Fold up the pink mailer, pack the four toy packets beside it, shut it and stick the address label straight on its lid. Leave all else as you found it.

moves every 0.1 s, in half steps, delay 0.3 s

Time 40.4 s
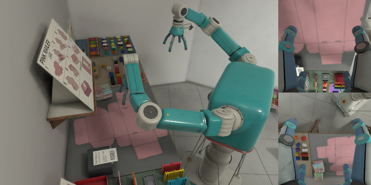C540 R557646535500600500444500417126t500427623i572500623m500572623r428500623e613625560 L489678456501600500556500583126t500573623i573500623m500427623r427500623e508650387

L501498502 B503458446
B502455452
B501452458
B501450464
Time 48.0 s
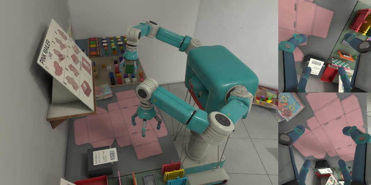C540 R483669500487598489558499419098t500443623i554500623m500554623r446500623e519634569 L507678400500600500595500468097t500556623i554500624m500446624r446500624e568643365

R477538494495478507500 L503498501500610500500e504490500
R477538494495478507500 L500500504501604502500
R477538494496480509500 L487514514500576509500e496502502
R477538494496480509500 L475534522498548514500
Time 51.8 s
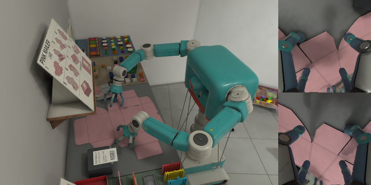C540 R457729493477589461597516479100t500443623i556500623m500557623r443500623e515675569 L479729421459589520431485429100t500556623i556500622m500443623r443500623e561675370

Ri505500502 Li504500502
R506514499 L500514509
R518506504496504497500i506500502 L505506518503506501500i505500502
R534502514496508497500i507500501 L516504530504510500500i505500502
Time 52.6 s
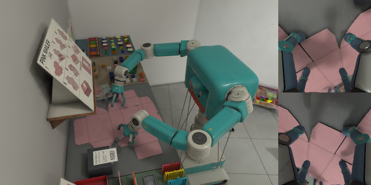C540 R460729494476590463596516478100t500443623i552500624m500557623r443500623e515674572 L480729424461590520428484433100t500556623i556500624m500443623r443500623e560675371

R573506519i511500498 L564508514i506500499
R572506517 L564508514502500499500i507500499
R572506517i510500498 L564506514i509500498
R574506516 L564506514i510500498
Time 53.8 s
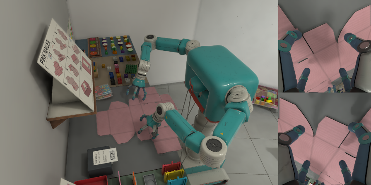C540 R493723503475590465594515470100t500443623i564500622m500557623r443500623e521668592 L511721433462590521426484435100t500556623i563500622m500443623r443500623e570670361

R470506450519516484500 L587500543477480485500
R470508450517516485500 L587498543477478487500
R469510449517516485500 L587498543479478486500e442470584
R469508449517516485500 L586498543478480484500e444442597
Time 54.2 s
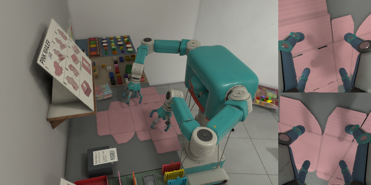C540 R486723493483596479591507460100t500443623i558500623m500557623r443500623e515667574 L529719441470595501434480427100t500556623i558500623m500443623r443500623e560666370

R470506450518516486500 L584498540477480485500e452444608
R475506461514514488500 L571498533480482488500e467460592
R489500479508508494500 L538498516e486474548
R498500496 L512500505
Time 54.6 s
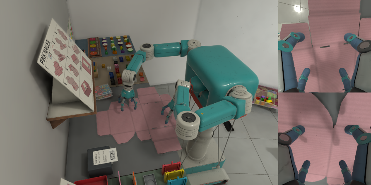C540 R480725482494600493587502450100t500443623i557500623m500557623r443500623e513667551 L548719450481596481443473422100t500556623i557500623m500443623r443500623e548660389

hold
hold
hold
hold
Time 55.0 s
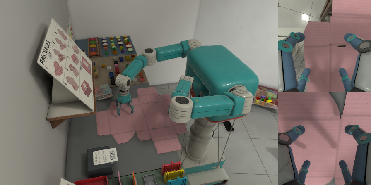C540 R476726477500600501583500445100t500443623i557500623m500557623r443500623e516667537 L558719453488595471448469420100t500556623i557500623m500443623r443500623e544654401

L501498502
hold
hold
hold
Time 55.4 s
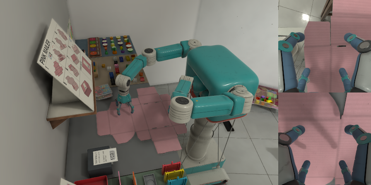C540 R476727477500600501583500445100t500443623i557500623m500557623r443500623e516667537 L558719454488595471448469420100t500556623i557500623m500443623r443500623e544654401

B493500500
B480500500
B465500501
L508496503 B454500502
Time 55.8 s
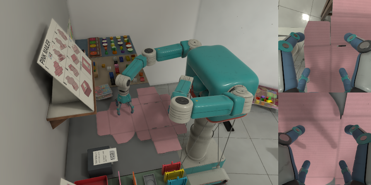C540 R476727477500600501583500445100t500443623i557500623m500557623r443500623e516667537 L558719454488595471448469420100t500556623i557500623m500443623r443500623e544654401

B450500503
B451499503
B457499503
B468500502
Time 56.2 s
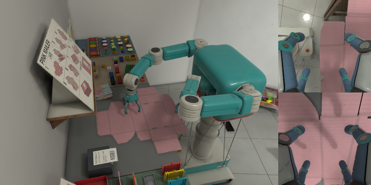C540 R490726480500600500583500444100t500443623i557500623m500557623r443500623e530667540 L572719457488595471448469420100t500556623i557500623m500443623r443500623e557654404

B483500501
hold
L495500498
hold
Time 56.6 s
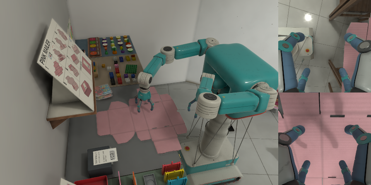C540 R509726483500600500583501445100t500443623i557500623m500557623r443500623e547667543 L590719460488595471448469420100t500556623i557500623m500443623r443500623e575654407

hold
hold
hold
Lr499500502 B500500500
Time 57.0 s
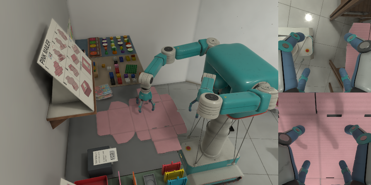C540 R509727483500600501584500445100t500443623i557500623m500557623r443500623e549667543 L591719460489595471449469420100t500556623i557500623m500443623r443500623e577654407

Lr489500498
Lr483500495
Lr483500495
Lr484500494
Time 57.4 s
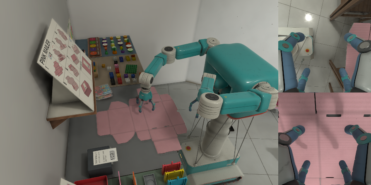C540 R509727483500600501583500445100t500443623i557500623m500557623r443500623e549667543 L591719460489595471448469420100t500556623i557500623m500443623r443500623e577654407

Lr486500494
Lr488500494
Lr491500495
Lr493500496
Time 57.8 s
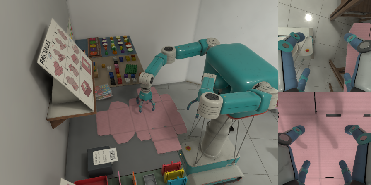C540 R509727483500600501584500445100t500443623i557500623m500557623r443500623e549667543 L591719460489595471449469420100t500556623i557500623m500443623r425500619e577654407

Lr494500497
hold
Lr495500497
R500500500 L503504501r495500497
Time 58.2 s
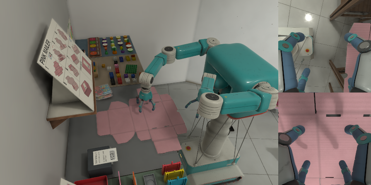C540 R509727483500600501584500445100t500443623i557500623m500557623r443500623e549667543 L591719460489595471449469420100t500557623i557500623m500443623r412500613e577654407

R496518502 L501536502r495500497
R491538505 L496570502r496500497
R492540502 L496586502
R497530499 L497584499
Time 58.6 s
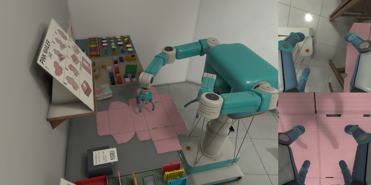C540 R509727483500600500584500445100t500443623i557500623m500557623r443500623e549667543 L591720460488595471449469420100t500557623i557500623m500443623r406500609e577654407

R500524500498500501500 L489574497
R500528500 L475554495
R500530500i499500501 L475498495
L479442495
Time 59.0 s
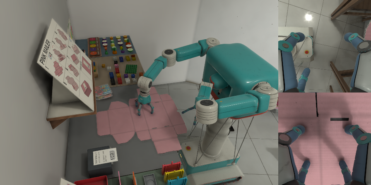C540 R508734483500600500584500445100t500443623i557500623m500557623r444500623e550672541 L590737460489595471449469420100t500557623i557500623m500443623r402500607e576666409

Ri498500502 L470420495
L454422490500498500500
Ri497500502m500500501 L438428485501496497500
Rr499500501 L426438484503496494500r493500494
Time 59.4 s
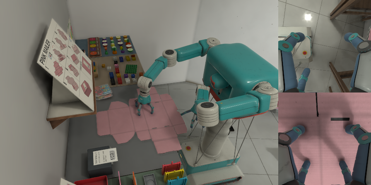C540 R507734483500600500584500445100t500443623i558500622m500557623r444500623e550672541 L586738460489595471448470420100t500557623i557500623m500443623r403500607e577666407

L418452482503498489500r493500493
Ri496500502 L414468482503498485500r493500493
Rm500500501r498500501 L411492481504498482500r495500494
L416512481505496484500r495500495
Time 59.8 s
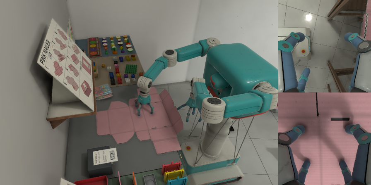C540 R507734483500600500583500444100t500443623i558500622m500557623r444500623e550672540 L575724457491596472447472420100t500557623i557500623m500443623r406500610e579656402

Ri495500502 L442516487502496490500
L469514493501498497500
L482514496
L482516496
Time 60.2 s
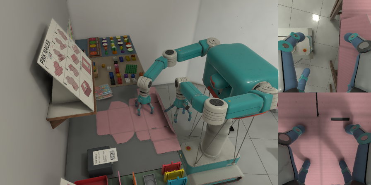C540 R507734483500600500583500444100t500443623i558500622m500557623r444500623e550672540 L558722454504597474444481419100t500557623i557500623m500443623r406500610e579656400

Ri495500503r498500500 L484514495r495500495
Ri494500503
Rr498500500 Lr494500495
hold
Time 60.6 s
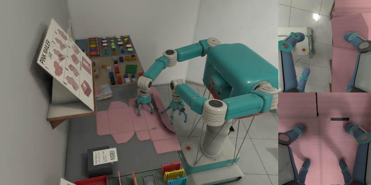C540 R507734483500600500583500444100t500443623i558500623m500557623r444500624e550672540 L554724453503597476443482420100t500557623i557500623m500443623r408500612e579658400

Ri495500502 L494506497
L517490502495494498500r495500495
L546474510493494504500r495500495
Ri495500501 L566470515494496505500r497500497e501472502
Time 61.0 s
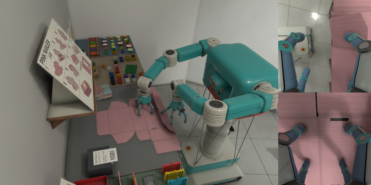C540 R507734483500600500583500444101t500443623i557500624m500557623r443500623e550672540 L554724453502597477443482420100t500556623i557500623m500443623r408500612e579658399

Ri494500501r498500500e500514504 L574472516496498505500r501500500e500474504
Rm500499500 L568464514499498494500e500476504
R504526500 L556454509505496484500
R521500501 L527468479516490483500r498500498
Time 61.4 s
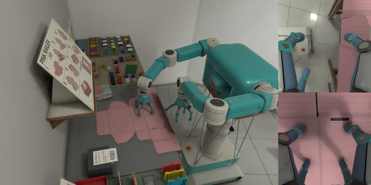C540 R507734483500600500583500444101t500443623i557500623m500557623r443500623e550672540 L563720455498597474445478419100t500556623i557500623m500443623r404500608e580654399

R543474500 L497482447526484489500r496500497
R570470495 L488488434530480493500
R590482496i502500499r502500500 L491488435531480495500
R587504498i504500499 L488490434531480495500
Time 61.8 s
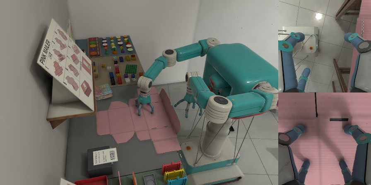C540 R509734483501600500583500445100t500443623i555500624m500557623r442500623e549672542 L574712455506598479447485417100t500556623i557500623m500443623r406500609e582651395

R568516496i504500499e498506513 L486490433533480494500
R538526496 L486490435533478494500
R512530498 L489490436531478495500
R503522501i501500500 L483492441530480493500
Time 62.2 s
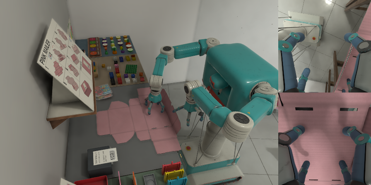C540 R526731482500600500583500445100t500443623i554500624m500556623r442500623e547671551 L571710441513599504460509409100t500556623i557500623m500443623r402500606e597654374

L476494449530480493500
Ri501500501 L471494461529480492500
Rm500501500 L466494470527478491500
Rr500500501 L459496483525476487500
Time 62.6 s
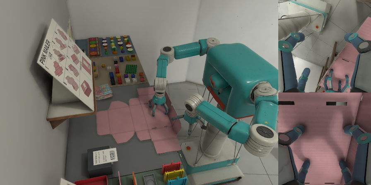C540 R530734482499600500583500445100t500443623i556500623m500556623r443500623e547672551 L568708428514594530476533409100t500557623i557500623m500443623r402500606e612657361

L454498494525476483500
L450498503525476483500e475518513
Ri502500501 L447498507523476484500
L445498511523476484500
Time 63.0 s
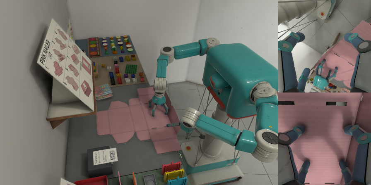C540 R530734482500600500583500445100t500443623i556500622m500557623r443500623e547672551 L561707421514584552495553415100t500557623i557500623m500443623r402500606e616660359

L446500512524476481500
L446500512524476481500
L444498513523476484500
Ri502500502 L444498513523476484500
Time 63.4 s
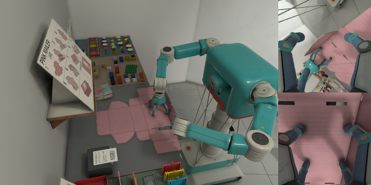C540 R530734482500600500583500445100t500443623i556500622m500557623r443500623e547672551 L549707423514571569517567427100t500557623i557500623m500443623r402500606e610665362

L450500512521478484500
L470500507513486491500
R505522502
Ri502500501
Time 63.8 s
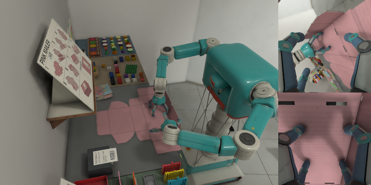C540 R530734481500600500583500445100t500443623i556500623m500557623r443500623e547672551 L537706427509556582539574445100t500557623i557500623m500443623r402500606e603672368

L500498500500500500500
Rm500499500r499500500
R505522502499500503500 L498500501
R506520503495500516500 L493510499
R508518503491500530500 L486522498
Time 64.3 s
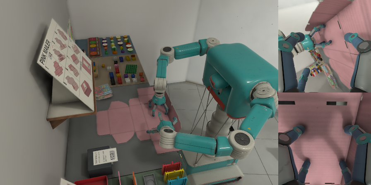C540 R530734481500600500583500445101t500443623i557500623m500557623r444500623e547672551 L533706428507551586545575452100t500557623i557500623m500443623r402500606e601674370

R508518503490500537500 L483528498
R506518503491500539500i502500501 L483530498e482510518
R506520503491500539500r498500500 L482530496498502501500e482506521
R504520503491500534500 L483520502
